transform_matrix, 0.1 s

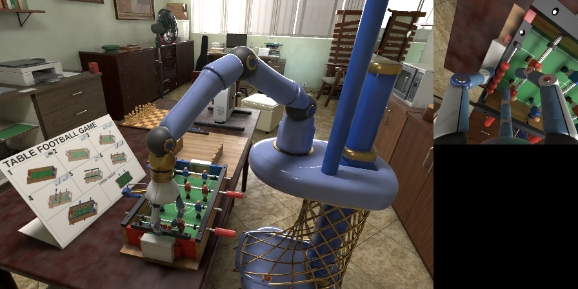R 403 483 99, 0 11 -99, 4 -99 -11, 41, tips 0 -30 148, 23 14 147, -24 14 147. Base. Camera 130 942 620, 23 -86 -45, -96 -27 3
matrix: 0.999 0.045 -0.001 0.403 0.045 -0.993 0.105 0.483 0.003 -0.105 -0.994 0.099; gripper: 0.041; thumb: 0.000 -0.030 0.148; index: 0.023 0.014 0.147; middle: -0.024 0.014 0.147
base: 0.000 0.000 0.000

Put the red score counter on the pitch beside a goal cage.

matrix: 0.999 0.043 -0.003 0.404 0.043 -0.995 0.091 0.474 0.000 -0.091 -0.996 0.097; gripper: 0.024; thumb: 0.000 -0.004 0.137; middle: -0.024 0.013 0.147
base: 0.000 -0.004 0.000
